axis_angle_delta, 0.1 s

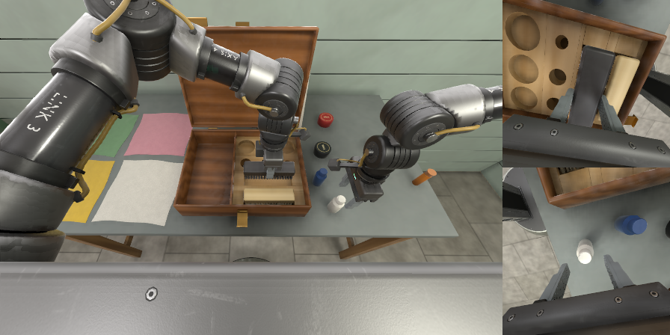R 359 -286 111, 0 0 -100, 100 0 0, 61. L 441 -57 133, 0 0 -100, -100 1 0, 43. Base. Head 0 57. Camera 120 0 633, 54 0 -84, 0 -100 0

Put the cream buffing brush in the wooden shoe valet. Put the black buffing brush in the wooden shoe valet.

right position: 0.0 0.1 -0.3; gripper: 5.8
left position: 0.1 0.0 -0.4; gripper: 3.3
